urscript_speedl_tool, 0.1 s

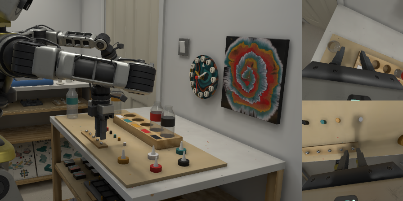R -170 391 1189, 0 100 0, 60 1 -80, 24. L -126 249 1598, 42 84 34, 64 0 -77, 47. Base. Camera 448, 1 21 98, 100 -3 0

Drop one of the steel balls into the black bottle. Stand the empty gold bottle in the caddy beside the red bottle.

speedl(in_tool([0.000, 0.000, 0.000, 0.00, 0.00, 0.00]), a=5) # right
rq_move(199) # right
speedl(in_tool([0.025, -0.198, 0.048, 0.16, 0.01, -0.34]), a=5) # left
rq_move(146) # left
set_base([0.000, 0.000, 0.00])
